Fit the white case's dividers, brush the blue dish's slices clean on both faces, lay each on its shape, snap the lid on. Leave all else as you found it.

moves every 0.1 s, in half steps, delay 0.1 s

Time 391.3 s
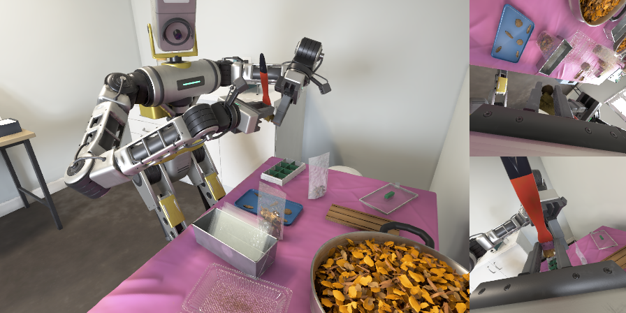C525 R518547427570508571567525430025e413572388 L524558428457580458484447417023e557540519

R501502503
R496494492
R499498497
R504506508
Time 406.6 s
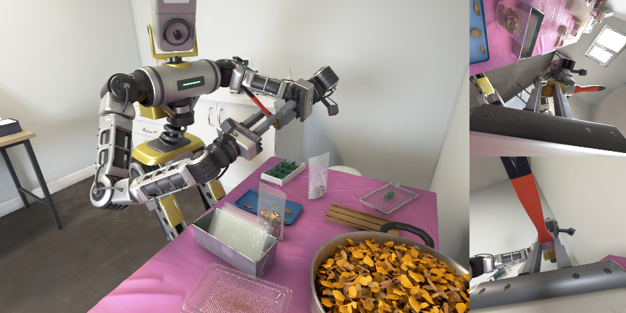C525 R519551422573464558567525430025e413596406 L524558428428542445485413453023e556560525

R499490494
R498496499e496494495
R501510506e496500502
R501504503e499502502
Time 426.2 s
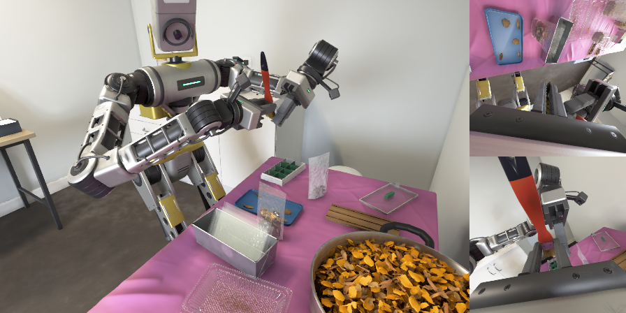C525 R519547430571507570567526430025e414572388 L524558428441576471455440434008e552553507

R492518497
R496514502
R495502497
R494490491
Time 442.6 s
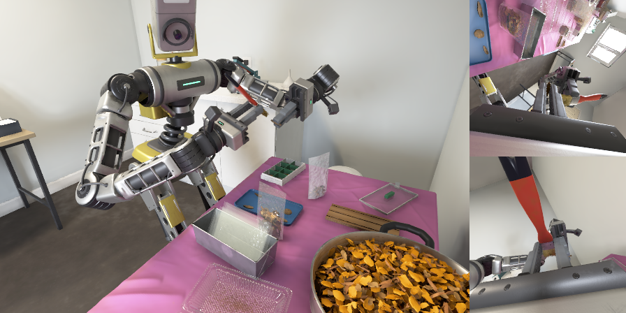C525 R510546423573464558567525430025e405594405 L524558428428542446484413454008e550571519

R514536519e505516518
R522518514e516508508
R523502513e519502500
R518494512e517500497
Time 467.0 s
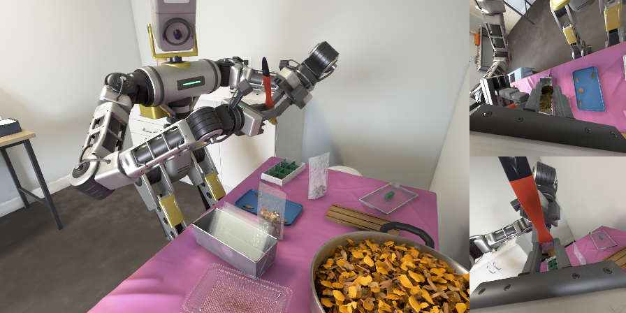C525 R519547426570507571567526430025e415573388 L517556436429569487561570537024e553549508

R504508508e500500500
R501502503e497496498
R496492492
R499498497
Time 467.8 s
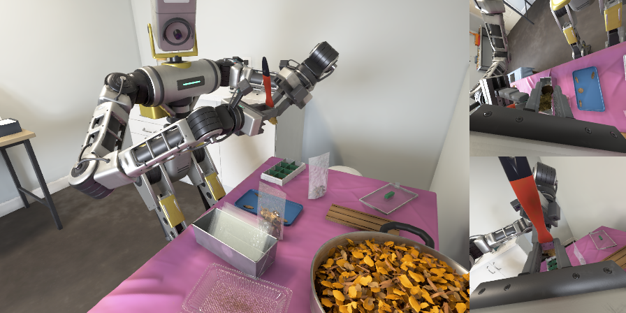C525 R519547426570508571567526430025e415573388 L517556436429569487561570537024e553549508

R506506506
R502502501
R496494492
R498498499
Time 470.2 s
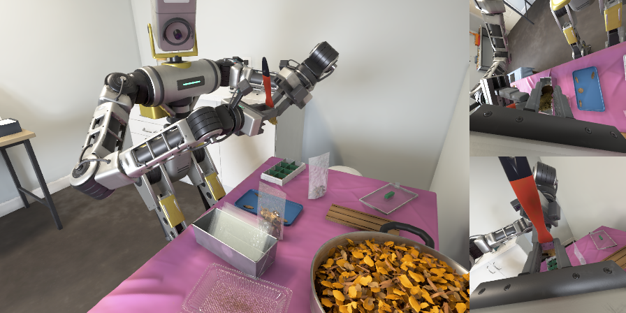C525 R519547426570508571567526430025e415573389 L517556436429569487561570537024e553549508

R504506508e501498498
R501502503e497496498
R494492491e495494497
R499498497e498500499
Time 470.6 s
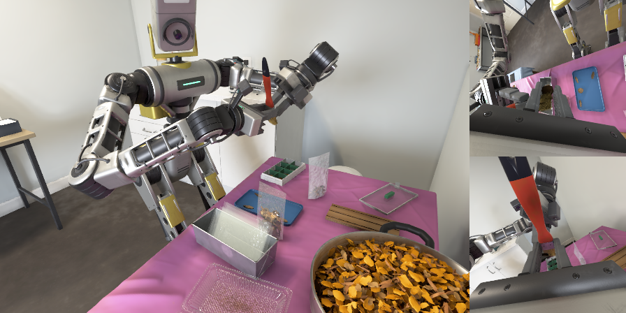C525 R519547426570507571567526430025e414573388 L517556436429569487561570537024e553549508

R506506506e503504502
R501502503e500500500
R494494494
R498498499
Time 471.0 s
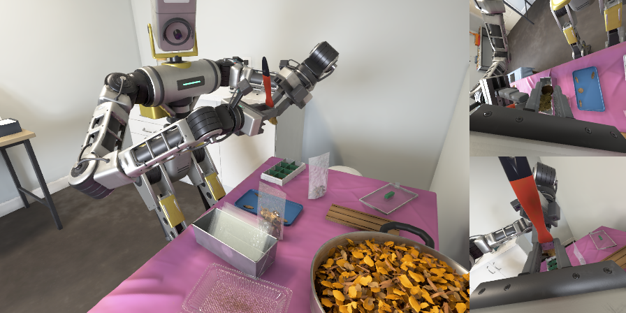C525 R519547426570508571567526430025e414573388 L517556436429569487561570537024e553549508

R507508507
R504506505
R498498496
hold
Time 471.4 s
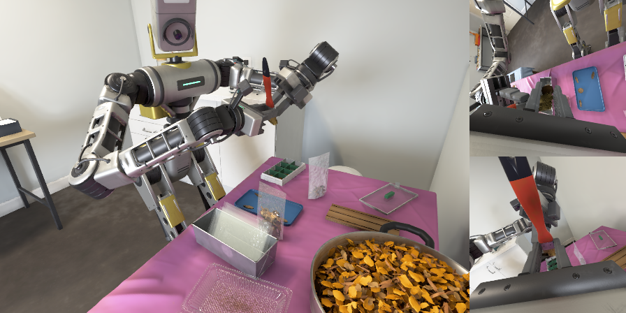C525 R520548426570508571567526430025e415573388 L517556436429569487561570537024e553549508

hold
hold
R502502504
R503504507
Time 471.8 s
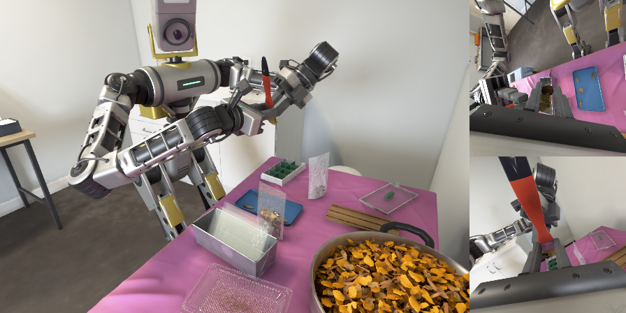C525 R519548426570508571567526430025e415573388 L517556436429569487561570537024e553549508

R498498499
R494492491
R499498497
R504506508
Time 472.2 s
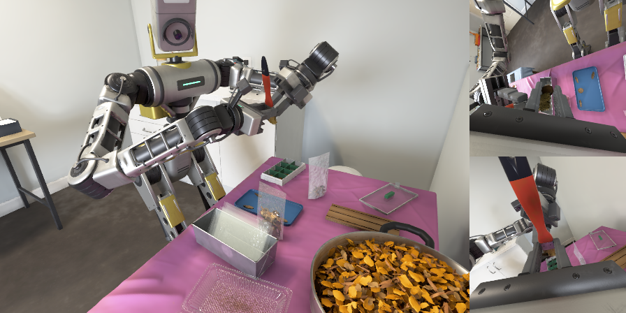C525 R519547426570508571567526430025e415573388 L517556436429569487561570537024e553549508

R501502503
R496494492
R499498497
R504506508
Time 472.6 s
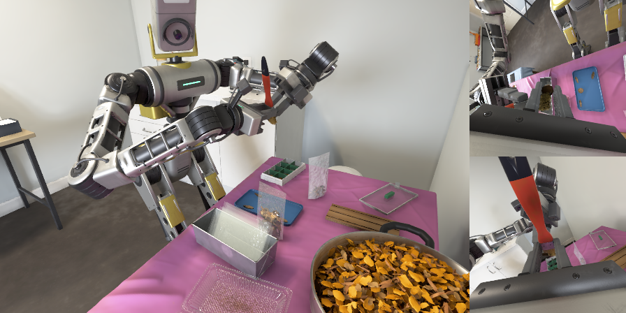C525 R519547426570508571567526430025e415573388 L517556436429569487561570537024e553549508

R501502503
R496492492
R499498497
R504506508
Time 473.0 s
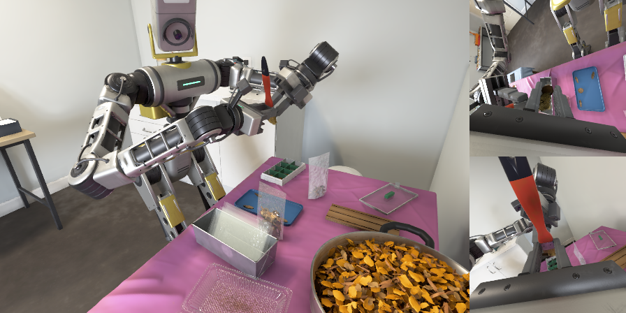C525 R519547426570507571567526430025e415573388 L517556436429569487561570537024e553549508

R501502503
R496494492
R499498497
R504506508
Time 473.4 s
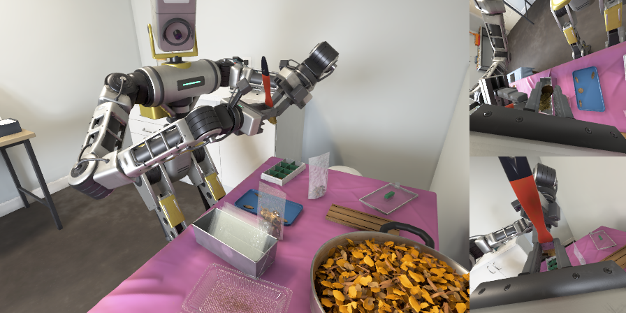C525 R519547426570507571567526430025e415573388 L517556436429569487561570537024e553549508

R501502503
R496492492
R505486496
R516484501
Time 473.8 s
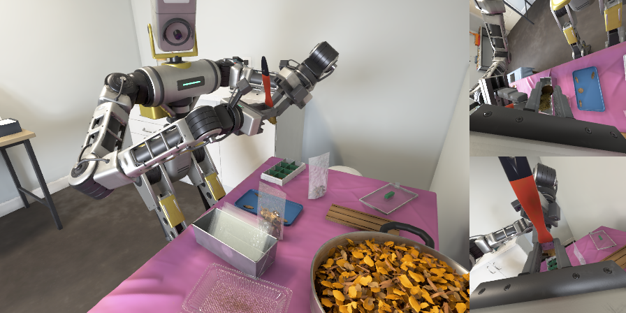C525 R519547426571507570567526430025e416573388 L517556436429569487561570537024e553549508

R508476484
R493468464e498478489
R488476471
R495492489
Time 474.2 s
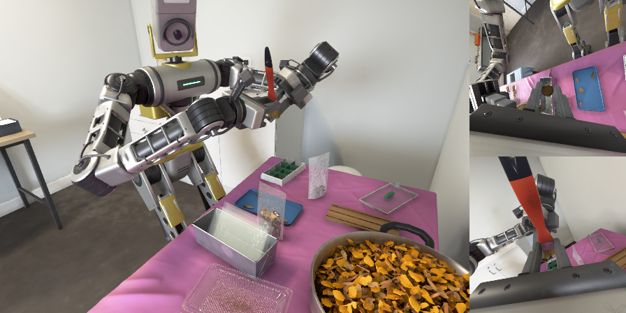C525 R520541421570508571567526430025e417569387 L517556436429569487561570537024e553549508

R501500498501500498500
hold
hold
hold
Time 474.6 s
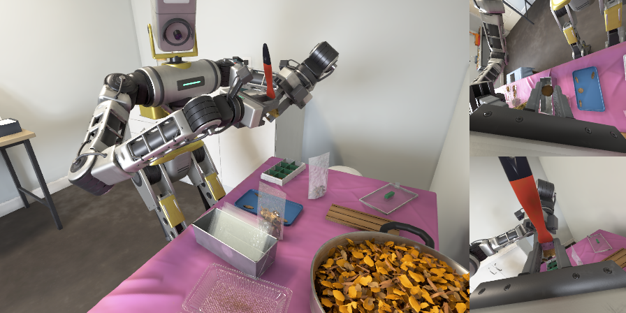C525 R520541421570507571567525430025e417570387 L517556436429569487561570537024e553549508

hold
hold
hold
hold
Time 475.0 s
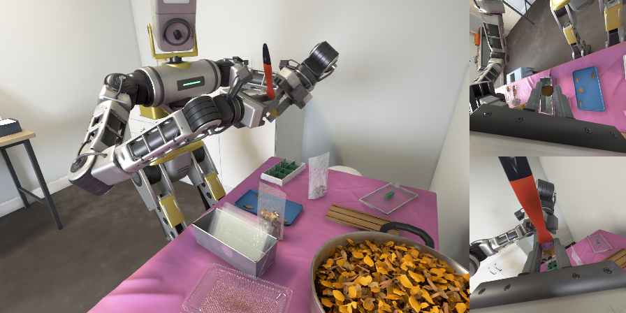C525 R520541421570507571567525430025e417570387 L517556436429569487561570537024e553549508

R502502504
R513516520
R520528535
R509524527
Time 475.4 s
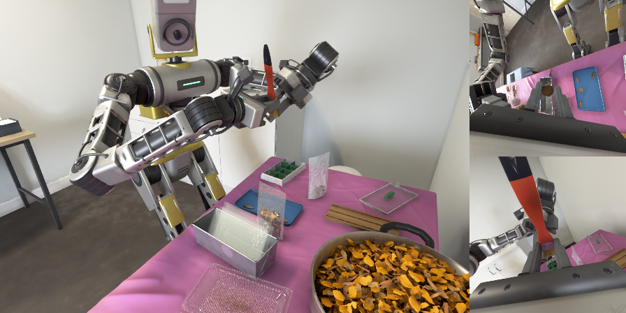C525 R522543424570507571567525431025e418572388 L517556436429569487561570537024e553549508

R491516513
R486516507
R489516502
R491506496
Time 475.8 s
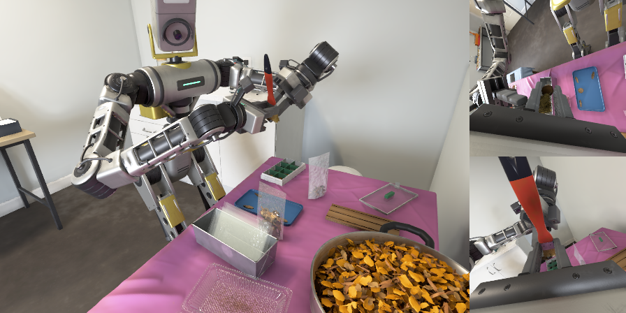C525 R520547427571507571567525430025e415574389 L517556436429569487561570537024e553549508

R490494489
R498498496
R506506506
R502502504
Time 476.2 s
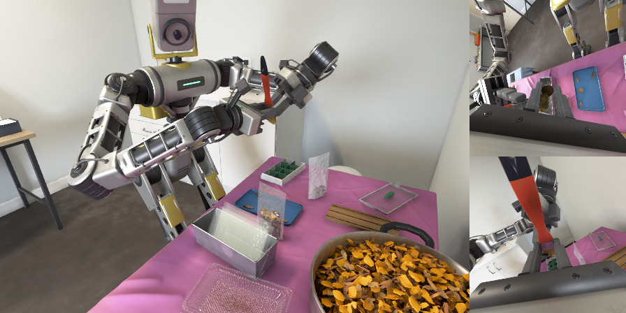C525 R519548426570507571567525430025e415574389 L517556436429569487561570537024e553549508

R494492494
R498498499
R506506506
R503502502
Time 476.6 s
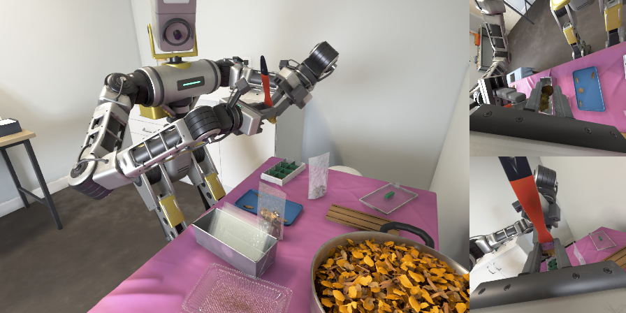C525 R519548426570507571567525430025e415574389 L517556436429569487561570537024e553549508

R496494492
R497498498
R504506508
R502502504
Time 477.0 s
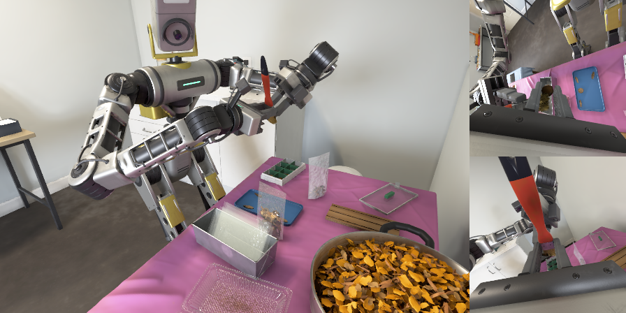C525 R519547426571507571567525430025e415574389 L517556436429569487561570537024e553549508

R496494492e494488494
R498498496e496490495
R504506508e503502502
R502502504
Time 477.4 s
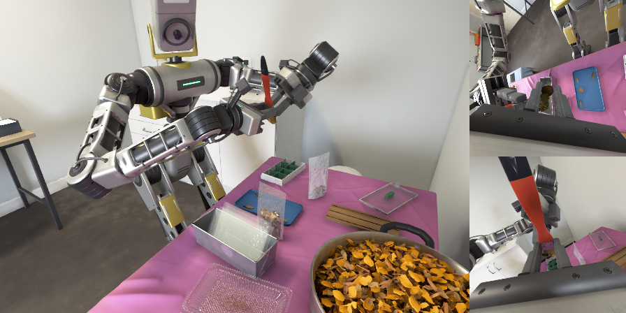C525 R519547426571507571567525430025e415573388 L517556436429569487561570537024e553549508

R496494492
R498498496
R504506508
R502502504
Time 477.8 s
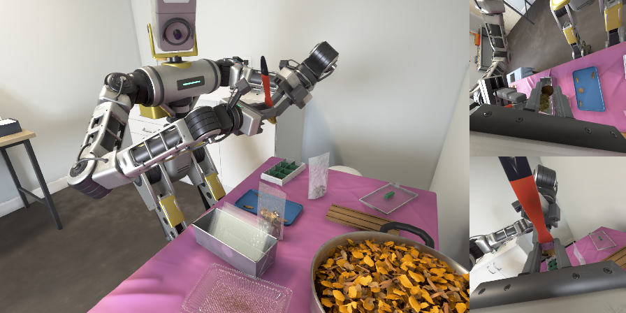C525 R519547426570507571567525430025e415573388 L517556436429569487561570537024e553549508

R496494492
R498498496
R504506508
R502502504
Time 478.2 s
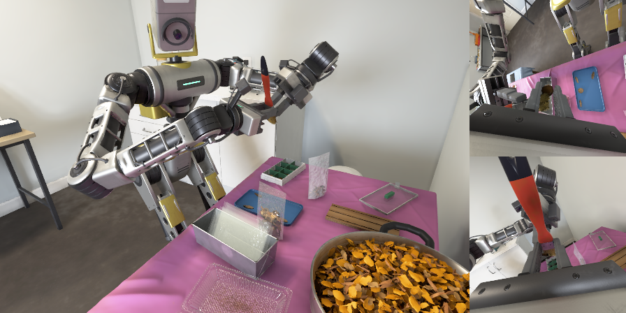C525 R519548426570507571567525430025e415573389 L517556436429569487561570537024e553549508

R496494492
R498498496
R504506508
R502502504
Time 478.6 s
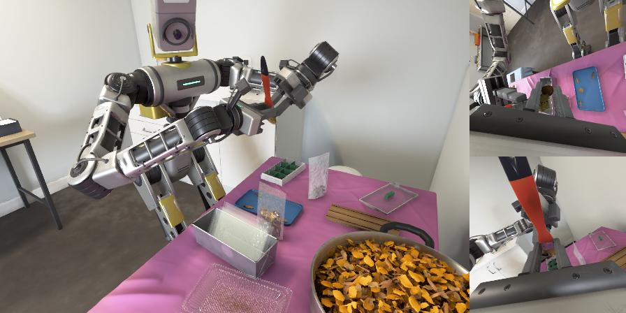C525 R519548426570507571567525430025e415573389 L517556436429569487561570537024e553549508

R496494492
R498498496
R504506508
R502502504
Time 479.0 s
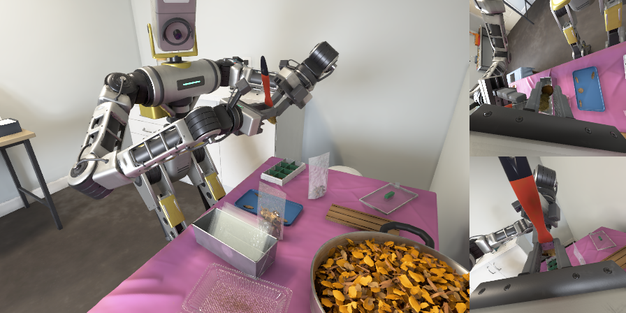C525 R519548426570507571567525430025e415574389 L517556436429569487561570537024e553549508

R496492492
R498498496
R504506508
R502502504
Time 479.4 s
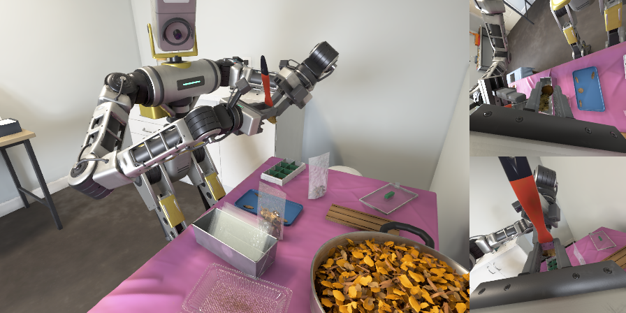C525 R519548426570507571567525430025e415574389 L517556436429569487561570537024e553549508

R496494492
R498498496
R504506508
R502502504
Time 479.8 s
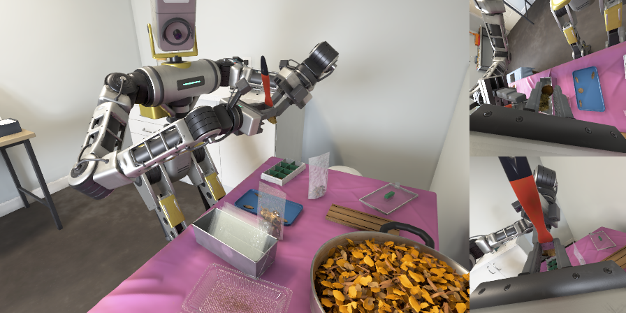C525 R519547426570507571567525430025e415574389 L517556436429569487561570537024e553549508

R496492492
R503488495
R516486501
R508476484e511480490
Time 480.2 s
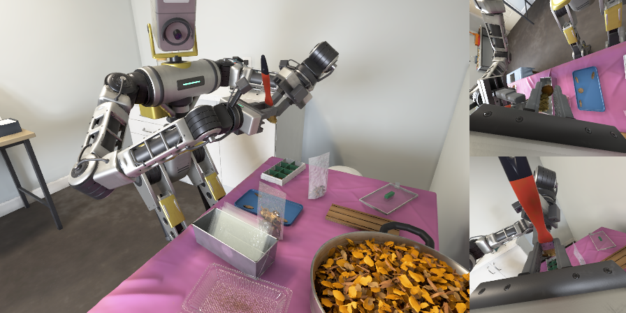C525 R520546426570507571567526431025e417573388 L517556436429569487561570537024e553549508

R493466464
R488476471
R497492491
hold
